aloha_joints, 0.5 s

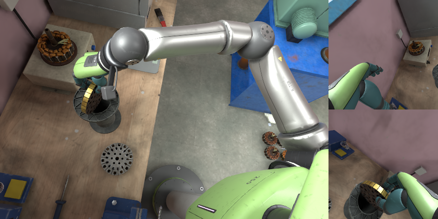R joints 103 9 -87 82 -95 64 -149, 553 142 292, -1 2 -100, 68 73 1, 12, tips 21 35 123, 21 63 126, 4 61 125, -12 56 117, -28 59 109. L joints -16 127 41 91 106 -76 36, 521 381 478, 0 0 -100, -98 -19 0, 96, tips 15 12 123, 21 -106 124, 4 -106 125, -13 -107 122, -28 -104 102. Camera 259 174 823, 23 -30 -93, -55 -82 13
[-0.280, 2.215, 0.717, 1.593, 1.849, -1.329, 0.625, 1.00, 0.015, 0.012, 0.123, 0.021, -0.106, 0.124, 0.004, -0.106, 0.125, -0.013, -0.107, 0.122, -0.028, -0.104, 0.102, 1.802, 0.154, -1.511, 1.435, -1.655, 1.109, -2.603, 0.13, 0.021, 0.035, 0.123, 0.021, 0.063, 0.126, 0.004, 0.061, 0.125, -0.012, 0.056, 0.117, -0.028, 0.059, 0.109]

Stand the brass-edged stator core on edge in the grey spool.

[-0.280, 2.215, 0.717, 1.594, 1.849, -1.329, 0.625, 1.00, 0.015, 0.012, 0.123, 0.021, -0.106, 0.124, 0.004, -0.106, 0.125, -0.013, -0.107, 0.122, -0.028, -0.104, 0.102, 1.802, 0.153, -1.512, 1.436, -1.654, 1.110, -2.602, 0.42, 0.016, 0.021, 0.124, 0.021, 0.076, 0.126, 0.004, 0.073, 0.125, -0.012, 0.073, 0.121, -0.027, 0.076, 0.109]
